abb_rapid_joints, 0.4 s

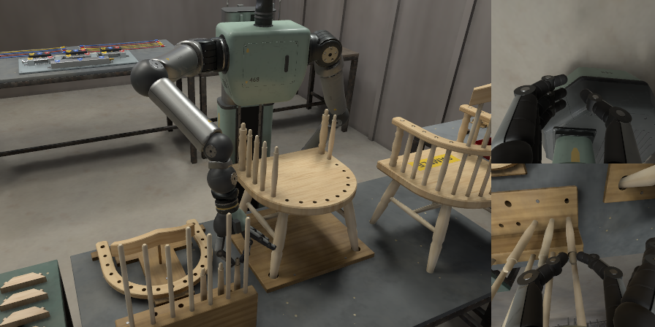R joints 99 40 -124 82 -48 5 38, 654 -276 784, 24 11 -96, -14 99 8, 12, tips 0 -17 145, 23 103 129, 0 13 146, -23 100 131. L joints -10 29 -118 48 25 -24 -74, -140 295 322, 0 -2 -100, 100 1 0, 20, tips 0 20 145, 23 -18 146, 0 -18 146, -23 -18 146. Torso joints 665. Base. Camera 1491 -552 1566, -83 29 -48, 32 95 3
T_ROB_R: MoveAbsJ [98.5,39.5,-123.8,82.1,-48.1,5.1,37.8], vmax, fine, tool0;
T_ROB_R: g_MoveTo 11.6;
T_ROB_R: Set_thumb [0.0,-16.6,144.8];
T_ROB_R: Set_index [23.0,102.5,128.9];
T_ROB_R: Set_middle [0.0,12.7,146.4];
T_ROB_R: Set_ring [-23.0,100.5,131.2];
T_ROB_L: MoveAbsJ [-10.1,28.6,-118.2,48.2,25.2,-23.9,-73.8], vmax, fine, tool0;
T_ROB_L: g_MoveTo 19.9;
T_ROB_L: Set_thumb [0.0,19.9,144.8];
T_ROB_L: Set_index [23.0,-17.7,146.3];
T_ROB_L: Set_middle [0.0,-17.7,146.3];
T_ROB_L: Set_ring [-23.0,-17.7,146.3];
Set_torso [665.4];
Set_base [0.0,0.0,0.0];

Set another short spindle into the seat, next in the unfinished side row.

T_ROB_R: MoveAbsJ [99.5,39.9,-123.4,82.8,-49.1,5.3,38.0], vmax, fine, tool0;
T_ROB_R: g_MoveTo 0.0;
T_ROB_R: Set_thumb [0.0,-13.0,144.2];
T_ROB_R: Set_index [23.0,102.2,130.0];
T_ROB_R: Set_middle [0.0,7.2,145.1];
T_ROB_R: Set_ring [-23.0,102.9,129.3];
T_ROB_L: MoveAbsJ [-10.1,28.6,-118.2,48.1,25.2,-23.8,-73.8], vmax, fine, tool0;
T_ROB_L: g_MoveTo 20.3;
T_ROB_L: Set_thumb [0.0,19.8,144.8];
T_ROB_L: Set_index [23.0,-18.6,146.7];
T_ROB_L: Set_middle [0.0,-18.6,146.7];
T_ROB_L: Set_ring [-23.0,-18.6,146.7];
Set_base [0.0,-0.1,0.0];
